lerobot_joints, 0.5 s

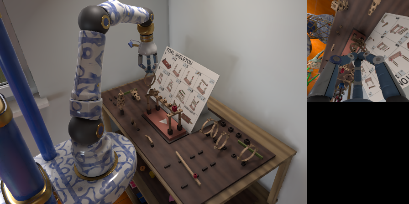R joints -34 23 -9 87 4 70 32, 489 221 292, 1 1 -100, 99 -13 1, 2, tips 0 -9 146, 8 4 146, -8 4 147. Torso joints 509. Base. Camera -122 -633 833, 48 66 -57, 78 -62 -6
{"j1.pos": -33.8, "j2.pos": 22.7, "j3.pos": -9.2, "j4.pos": 86.9, "j5.pos": 4.3, "j6.pos": 70.1, "j7.pos": 31.6, "grip.pos": 1, "thumb_x.pos": 0.0, "thumb_y.pos": -9.1, "thumb_z.pos": 145.9, "index_x.pos": 8.0, "index_y.pos": 4.2, "index_z.pos": 146.3, "middle_x.pos": -7.9, "middle_y.pos": 4.0, "middle_z.pos": 146.5, "t1.pos": 508.6, "forward.pos": 0.0, "left.pos": 0.0, "turn_left.pos": 0.0}

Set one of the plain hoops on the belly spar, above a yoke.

{"j1.pos": -35.1, "j2.pos": 21.5, "j3.pos": -9.4, "j4.pos": 89.5, "j5.pos": 2.4, "j6.pos": 66.7, "j7.pos": 32.6, "grip.pos": 0, "thumb_x.pos": 0.0, "thumb_y.pos": -4.4, "thumb_z.pos": 143.4, "index_x.pos": 1.4, "index_y.pos": 1.1, "index_z.pos": 143.2, "middle_x.pos": -1.7, "middle_y.pos": 0.9, "middle_z.pos": 143.4, "t1.pos": 508.6, "forward.pos": 0.0, "left.pos": 0.1, "turn_left.pos": 0.0}
